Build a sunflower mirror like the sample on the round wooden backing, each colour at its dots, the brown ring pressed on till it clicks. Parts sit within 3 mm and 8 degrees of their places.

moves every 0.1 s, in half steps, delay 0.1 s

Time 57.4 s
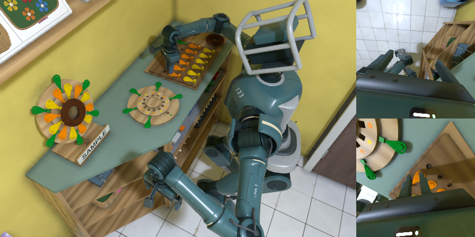C551 R496747527499600500457500590020e556705566 L492729349500600500420500560110e549705311

R538500624502548500500
R539500628502548500500
R536500626500546500500
R538500626500546500500
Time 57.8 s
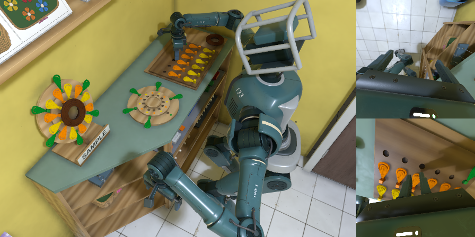C551 R504747553500600500490500600020e574704573 L492729349500600500420500560110e549705311

R538500626502548500500
R536498620502548500500
R532500611500546500500
R528504589500540500500
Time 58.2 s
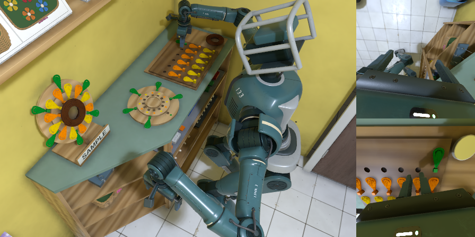C551 R512747579500600500525500597020e586703575 L492729349500600500420500560110e549705311

R518512560502528500500
R510516533502516500500
R504516512
R500512502
